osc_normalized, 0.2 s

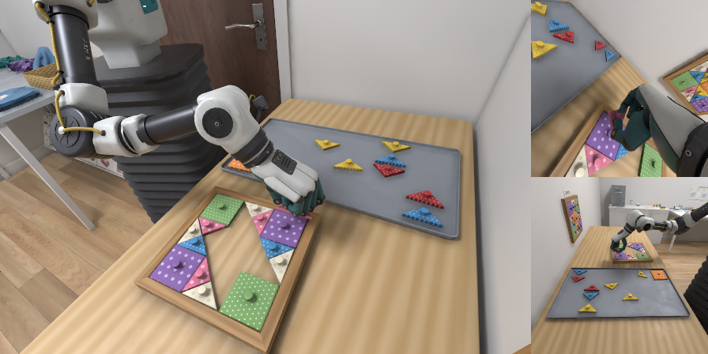R 485 -455 71, 0 0 -100, 98 -21 0, 3, tips 17 32 106, 18 58 107, 7 44 70, -9 41 62, -21 39 56. Base. Camera 509 -783 440, -17 74 -65, 98 13 -11

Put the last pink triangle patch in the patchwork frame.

[-0.143, -0.254, -0.014, 0.000, 0.000, 0.000, 0.96, 0.000, 0.000, 0.000, 0.000, 0.000, 0.000, 0.000, 0.000, 0.000, 0.000, 0.000, 0.000, 0.000, 0.000, 0.000, 0.000, 0.000, 0.000]
